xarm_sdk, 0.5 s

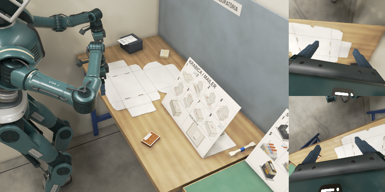R 393 -140 206, 0 0 -100, 0 100 0, 110. L 451 209 193, 0 0 -100, 0 100 0, 110. Base. Camera 235 -1315 1136, 23 72 -65, 95 -30 1
right.set_servo_cartesian([392.5, -139.8, 205.6, -180.0, 0.0, 180.0])
right.set_gripper_position(850)
left.set_servo_cartesian([450.8, 208.7, 193.4, -180.0, 0.0, 180.0])
left.set_gripper_position(850)
base.move(0.0, 0.0, 0.0)

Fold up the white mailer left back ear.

right.set_servo_cartesian([392.4, -140.0, 205.7, -180.0, 0.0, 180.0])
left.set_servo_cartesian([450.8, 208.6, 193.5, -180.0, 0.0, 180.0])
base.move(56.1, -66.3, 4.5)
